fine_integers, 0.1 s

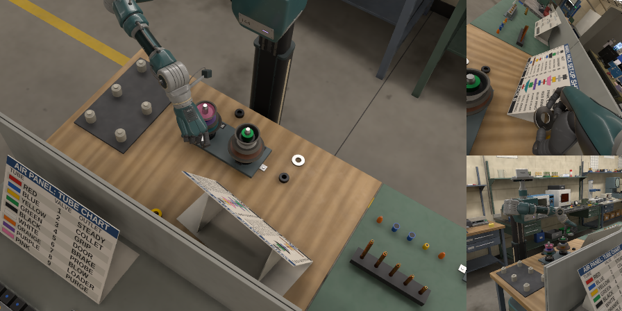R 527 74 1089, 2 0 -100, 40 91 1, 25, tips 16 19 107, 16 75 107, 6 45 63, -10 43 56, -22 42 51. Base. Camera 1266 632 2506, -45 -26 -85, -55 83 4
52677,7438,108883,6450,30508,70,2530,1592,1937,10655,1647,7450,10742,612,4484,6269,-1046,4252,5611,-2198,4209,5098,0,0,0

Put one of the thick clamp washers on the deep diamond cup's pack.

46675,8517,108166,5660,30738,-5,1035,1624,2644,10509,1736,6815,10550,612,4486,6261,-1065,4271,5574,-2143,4170,5101,8,-3,-1
